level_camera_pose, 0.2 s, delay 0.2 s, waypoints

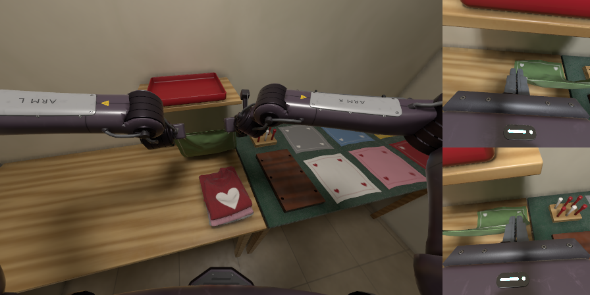R 51 359 488, -16 60 79, 98 1 20, 2. L -187 360 441, -15 60 79, 98 0 19, 1. Base. Head 0 45. Camera 642, 0 71 70, 100 0 0
R513590372484560579598501520002 L453590360485560579598500519001 B500500500 E500500

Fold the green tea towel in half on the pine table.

R511577371483554583598501519000 L451577359484554583598500519000
